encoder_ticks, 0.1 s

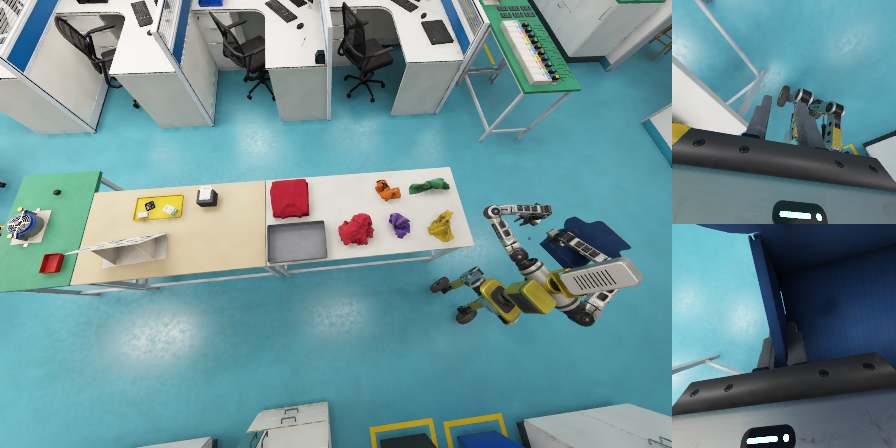R joints 117 -9 -108 86 -92 73 98, 454 115 166, 50 -2 -86, -4 -100 0, 9. L joints 131 80 -111 123 -73 102 -126, 324 330 204, 0 0 -100, 18 -98 0, 32. Torso joints 349. Base. Camera -1077 688 1682, 23 25 -94, 79 -61 4
3374,1944,820,3023,998,2882,3159,9,3544,2954,781,3450,1214,3212,616,32,349,0,0,2048

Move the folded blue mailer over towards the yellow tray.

3375,1943,820,3024,998,2884,3159,7,3544,2954,781,3450,1215,3213,617,32,349,66,3,2101
